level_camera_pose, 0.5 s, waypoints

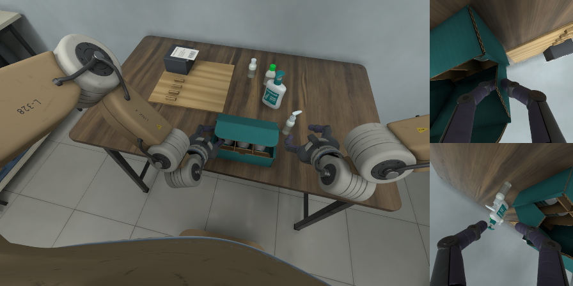R 250 468 332, 6 55 83, -86 45 -24, 46, tips 0 -32 146, 0 31 146. L -1 525 386, 30 43 85, -84 -29 45, 0, tips 0 6 145, 0 -8 146. Base. Head 12 57. Camera 632, 0 84 54, 100 0 0
R563617333506555583414545476046t500500500i500500500 L500631347530543585416471545000t500500500i500500500 B500500500 E500500

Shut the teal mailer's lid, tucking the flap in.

R548605345492572569437550441046 L500632347531544585416471546000t500485491i500522488
